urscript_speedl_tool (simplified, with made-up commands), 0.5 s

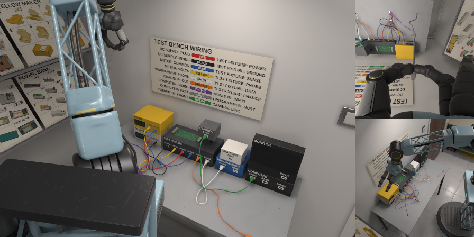R -281 381 1246, 4 98 19, -87 -6 50, 0, tips 0 -13 158, 30 119 162, 0 6 160, -30 126 155. Base. Camera 975, 1 52 86, 100 -2 0

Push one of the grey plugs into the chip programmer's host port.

speedl(in_tool([0.000, 0.000, 0.000, 0.00, 0.00, 0.00]), a=5)
rq_move(255)
set_thumb([0.000, 0.000, 0.000])
set_index([0.000, 0.000, 0.000])
set_middle([0.000, 0.000, 0.000])
set_ring([0.000, 0.000, 0.000])
set_base([0.000, 0.000, 0.000])
